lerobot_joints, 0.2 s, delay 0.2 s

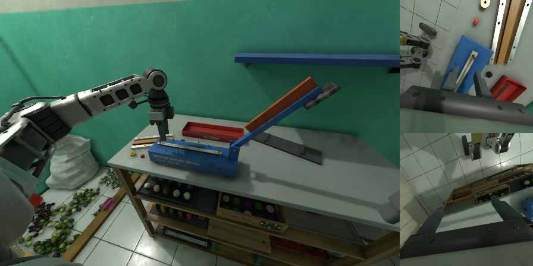R joints 128 66 -103 126 -64 99 -120, 319 -251 221, 0 0 -100, 0 100 0, 110. L joints 84 58 -72 91 87 -102 -36, 473 328 129, 0 0 -100, 93 36 0, 36. Torso joints 387. Base. Camera 122 33 429, 77 32 -56, 38 -93 0
{"right_j1.pos": 128.4, "right_j2.pos": 66.1, "right_j3.pos": -102.5, "right_j4.pos": 125.5, "right_j5.pos": -64.3, "right_j6.pos": 99.4, "right_j7.pos": -120.2, "right_grip.pos": 100, "left_j1.pos": 83.8, "left_j2.pos": 57.7, "left_j3.pos": -72.5, "left_j4.pos": 91.3, "left_j5.pos": 86.9, "left_j6.pos": -102.3, "left_j7.pos": -36.1, "left_grip.pos": 33, "t1.pos": 386.6, "forward.pos": 0.0, "left.pos": 0.0, "turn_left.pos": 0.0}

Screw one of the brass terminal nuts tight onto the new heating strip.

{"right_j1.pos": 128.6, "right_j2.pos": 66.0, "right_j3.pos": -102.5, "right_j4.pos": 125.4, "right_j5.pos": -64.2, "right_j6.pos": 99.6, "right_j7.pos": -120.2, "right_grip.pos": 100, "left_j1.pos": 80.7, "left_j2.pos": 69.4, "left_j3.pos": -74.8, "left_j4.pos": 90.4, "left_j5.pos": 86.8, "left_j6.pos": -96.4, "left_j7.pos": -25.6, "left_grip.pos": 33, "t1.pos": 385.4, "forward.pos": 0.2, "left.pos": -0.1, "turn_left.pos": 0.0}
